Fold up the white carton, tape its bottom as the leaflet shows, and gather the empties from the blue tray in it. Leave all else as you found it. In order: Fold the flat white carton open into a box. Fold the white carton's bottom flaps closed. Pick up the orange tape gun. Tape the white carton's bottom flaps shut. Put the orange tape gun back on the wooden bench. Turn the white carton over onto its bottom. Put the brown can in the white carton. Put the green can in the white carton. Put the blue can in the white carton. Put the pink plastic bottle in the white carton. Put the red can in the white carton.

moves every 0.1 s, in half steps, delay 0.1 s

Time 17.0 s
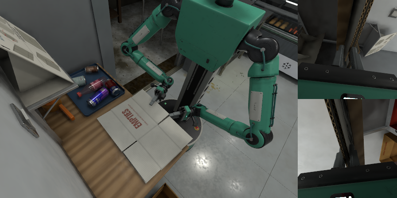C553 R520712395444518419515598512011e480670491 L550715379404500472500400499018e646667328

hold
hold
hold
hold
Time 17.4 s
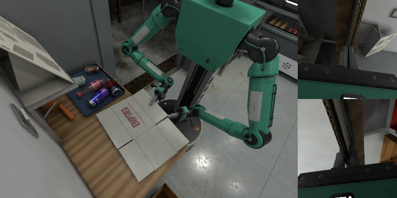C553 R519712395443518420514598512011e480670491 L548715378404501472500400499002e645666328

R515506502504494493510 L490498501
R515510502504494493517 L490502501
R508510502 L492504502497500501500
R494504506501494498506 L501506503
R478498521496494507500 L503506502
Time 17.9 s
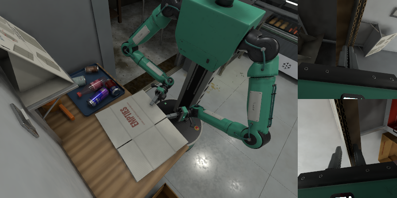C553 R521714395446521419516598514034e480670492 L546715378404500473500400500002e644667328

R461490537490492513504e466468529 L502506501
R450486547487492518500e462460535
R446480549486492519512e463456541
R459464536495492520500
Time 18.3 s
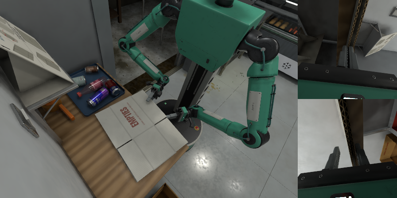C553 R513712402448511415507599509038e474664497 L546716378404499473501400500002e644667328

R480444518504494521516
R503424495513498522500
R518412478519500523513e483484490
R531412465523500524500e488496469
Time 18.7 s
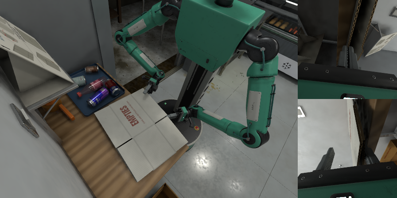C553 R508701406451505413492599511066e468657503 L546716378404499472501400501002e644668329

R542416455524500522514e499512452
R550424446522500521500e511528436
R555434440522498521513e520538418
R561444434522498521500e529544403
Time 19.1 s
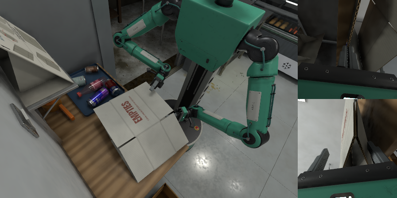C553 R516682396449514415474591531105e469660490 L546716378404499472501400501002e644667328

R564454429522498521500e542546390
R568468427524498522500e552542384
R571480426525498525500e571548396
R572492424525498525500e587552415
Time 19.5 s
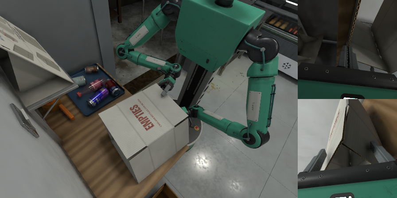C553 R528675383446521418461580546108e476668472 L547716378404499473501400501002e644667328

R570502423526500523500e604558437
R566512426526500523500e613554454
R564520429526498523500e601538449
R561534434527498521500e593528456
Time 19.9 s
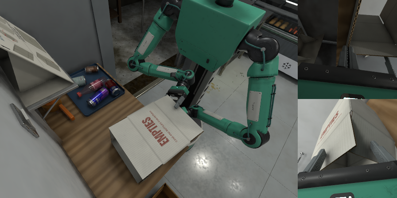C553 R543674365441527424447559562109e502681454 L546716378404499472500400501002e644667329

R550538449523498516500e575520469
R514516492508498502500
R473490537490498489500
R451478557481498481500 L500500504
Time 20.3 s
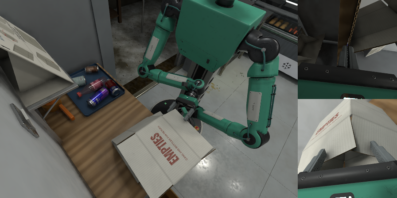C553 R551678357439529426443548567108e511683451 L547717378404499473501400501002e643668329

R447480559479500480500
R449486560479500480500
R451492557481500481500
R468498537487500487500
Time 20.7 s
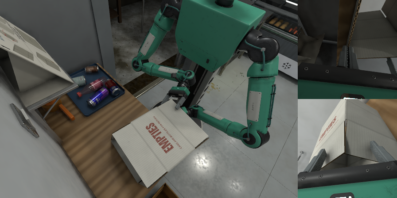C553 R540674370444526421450565557107e499682467 L547716378404499472501400500002e644668329

R489500514
hold
hold
R456472464507500493500e468480471 L466468475508500491500
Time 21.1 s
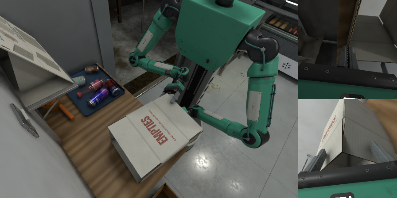C553 R536673374445524420453571553108e495681475 L547716378404499472501400500002e644668329

R409442426513498487500e438460448 L431434448515498483500
R388428411517496484500e431448441 L414414438517498480500
R392428415518494483500e434444443 L418410443516498482500e471444445
R405420425517494480500e439438439 L429398454519498481500e465438446
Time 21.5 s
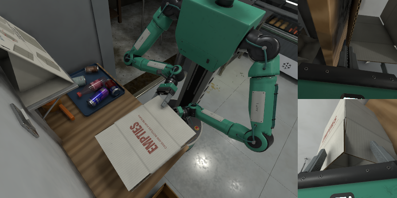C553 R519664361448535422459570559107e485674466 L534705369405512471490401491002e641660321

R410412429520494479500 L437384461521498478500e460432447
R417416433521494478500 L443382467522498476500e452426447
R421420438521494478500 L447384472525498475500e444418449
R432430447524494477500 L456390480525496475500e441414455
